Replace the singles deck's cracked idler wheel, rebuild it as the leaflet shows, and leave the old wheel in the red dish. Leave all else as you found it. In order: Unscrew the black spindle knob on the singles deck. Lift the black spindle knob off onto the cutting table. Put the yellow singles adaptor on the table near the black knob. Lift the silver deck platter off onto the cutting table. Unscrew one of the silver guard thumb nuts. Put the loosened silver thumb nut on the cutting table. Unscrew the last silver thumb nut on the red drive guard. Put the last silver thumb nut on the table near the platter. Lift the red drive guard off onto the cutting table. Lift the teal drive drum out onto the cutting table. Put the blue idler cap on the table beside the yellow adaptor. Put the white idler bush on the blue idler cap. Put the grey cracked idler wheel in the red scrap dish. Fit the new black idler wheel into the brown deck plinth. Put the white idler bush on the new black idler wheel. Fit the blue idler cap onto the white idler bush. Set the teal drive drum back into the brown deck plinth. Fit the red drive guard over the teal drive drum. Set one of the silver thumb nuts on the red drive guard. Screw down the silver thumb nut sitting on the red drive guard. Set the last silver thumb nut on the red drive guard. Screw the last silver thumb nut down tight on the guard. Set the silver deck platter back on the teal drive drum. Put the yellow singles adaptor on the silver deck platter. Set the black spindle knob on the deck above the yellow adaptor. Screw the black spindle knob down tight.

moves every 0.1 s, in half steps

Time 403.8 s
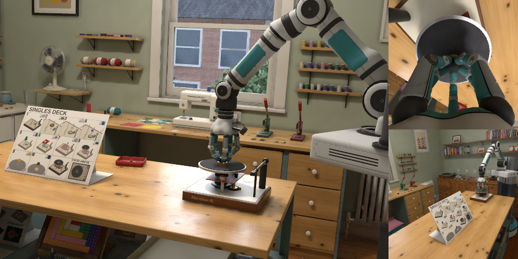C510 R535598647500600500405500532022t500481646i518494646m511515646r489516646l482494646e598465608

R503496499500572500500
R503496499500570500500r511482488
R503496499499570502500
R504496501499568502500
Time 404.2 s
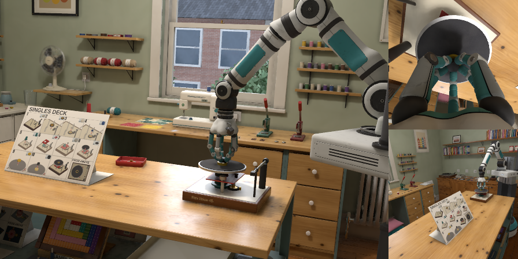C510 R535598647500600500435500576022t500481646i518494646m511515646r489516646l482494646e598465608

R504496501500568500500t500514493i482507489m489486490r510483489l517504490
R503496499500570500500t500513493r509483489
R503496499500570500500t500514492i481507488m488485489r510482488
R503496499500570500500
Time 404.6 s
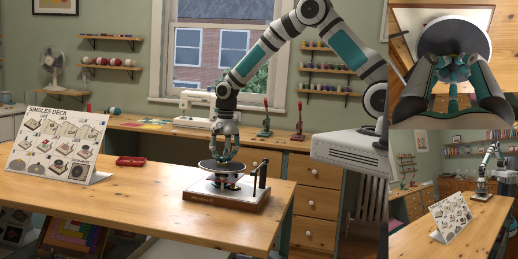C510 R535598647500600500480500598022t500481647i518494646m512515646r489516646l482495646e598465608

R503496499500570500500t500515492i481508487r510481488l518504489
R503496499500570500500i481509487l519504489
R503496499500570500500
R503496499500570500500m486486489l519502490
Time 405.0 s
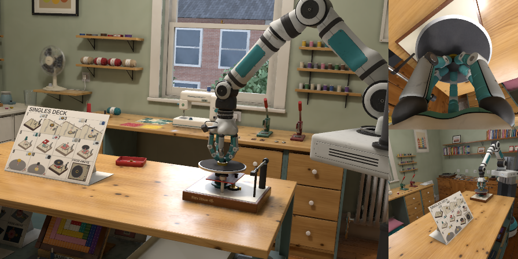C510 R535598647501600500531500595022t500481647i517492646m513514646r490516646l482496645e598466608

R503496499502570501500
R504496501502570501500i483513488m483488489r507479488l520499490
R504496501499572502500i483515488m482489488r506478488l520498489
R504496501499570502500i484516488m481489488r504478488l520496489
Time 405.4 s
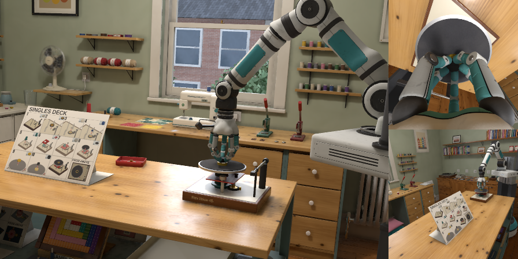C510 R535598647500600500574500568022t500481646i516490646m515513646r492517646l481498645e598465608

R503496499500556500500
R503498499500474500500i484518488m480490489r503477488l521494489
hold
Ri485518488l521494489
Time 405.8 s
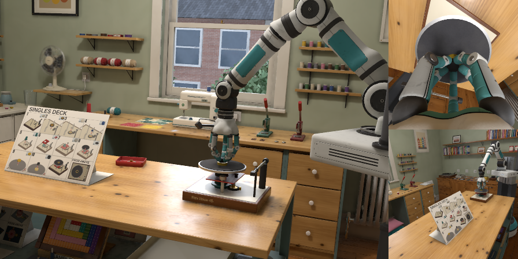C510 R535598647500600500574500567022t500481647i517492646m512515646r489516646l481495646e598465608

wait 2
Rt500508496i491506495m492494495r504489494l511500495
Rt500499500i499500500m500499500r500499500l500501500
Ri501500500m500501500r499500500l499500500
Rm500501500r499500500
Rt500500499i501501499l500499499
Rt500499499i501501499m500501499r499500499l499499499
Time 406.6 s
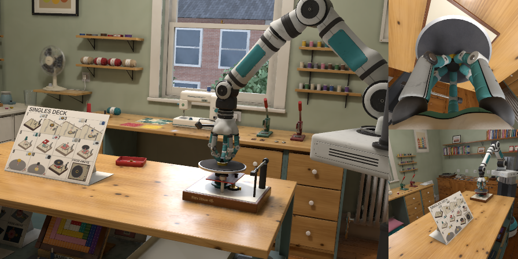C510 R535598647500600500574500567026t500479647i519491646m514516647r488517647l479495646e598466608

Rt500495500i505500500m502504500r497503500l495497500
Rt500492500i509500500m503507499r495506499l493497500
Rt500494500i509500500m503507500r496505500l495497501
Rt500497500i505500500m502503500r498503500
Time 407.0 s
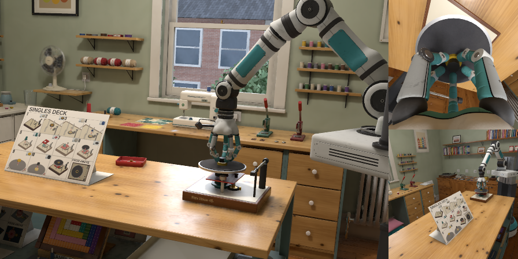C510 R535598647500600500574500567038t500473646i525491646m516522646r484522646l474492646e598466608

Ri501500501
Rm500500501
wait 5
R503500499
hold
hold
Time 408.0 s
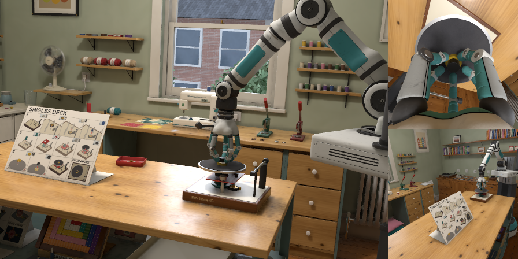C510 R535599647500600500575500567040t500472647i527491647m517523647r483522646l473491646e598466608

hold
R503474499t500496500i504499500m502503500r498503500l497499500
R506448499t500493500i507498500m504506500r496506500l493498500
R522434488t500490500i510497500m506508500r494508500l490497500
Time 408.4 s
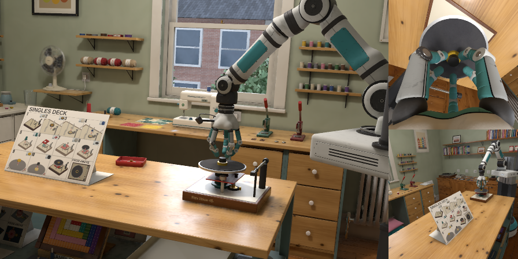C510 R535594647500600500574500567046t500469647i529490647m518525647r482525646l471491646e601463607

R541432475t500489500i511497500m507509500r493510500l489496500
R558432464t500489500i511497500m507510500r493510500l489496500
R568434456501500498500t500489500i511496500m507510500r493510500l489496500
R575440452t500489500i511496500m507510500r493510500l489496500
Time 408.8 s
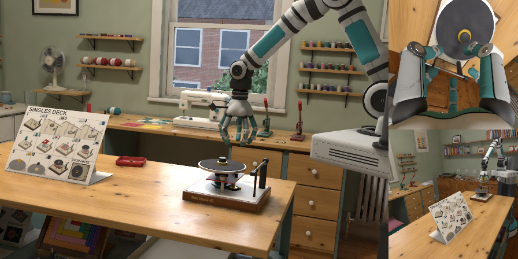C510 R546580640500600500574500567073t500455647i542487647m526536647r474536646l458486646e614452599

R577448450t500489500i512496500m507510500r493510500l488496500
R570464456t500489500i512496500m507510500r493510500l488496500
R559480462t500489500i512496500m507510500r493510500l488496500
R537504477t500492500
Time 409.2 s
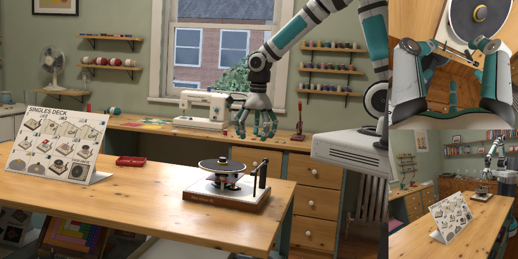C510 R561572629500600501574500567104t500440647i557481647m535549647r465549647l443481647e629445589

R517524489r497504500
R506522499
hold
hold
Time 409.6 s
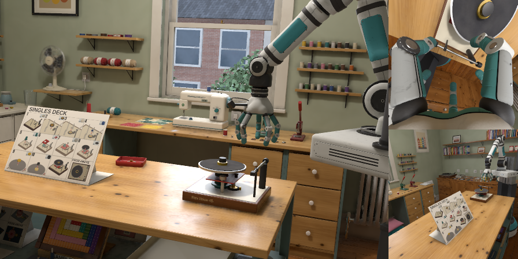C510 R562575629501600500574499567110t500437647i560480647m537551647r463551647l440480646e628445590

hold
hold
hold
hold
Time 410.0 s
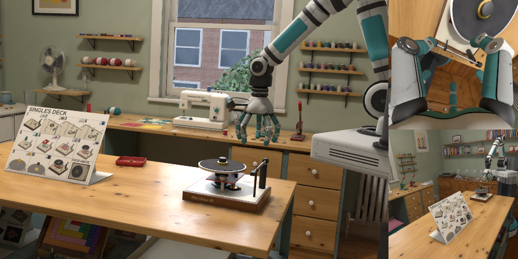C510 R562575629501600500574499567110t500437647i560480647m537551647r463551647l440480646e628445590

hold
hold
hold
hold
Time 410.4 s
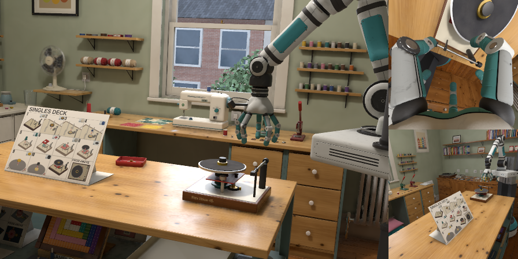C510 R562575629501600500574499567110t500437647i560480647m537551647r463551647l440480646e628445590

done
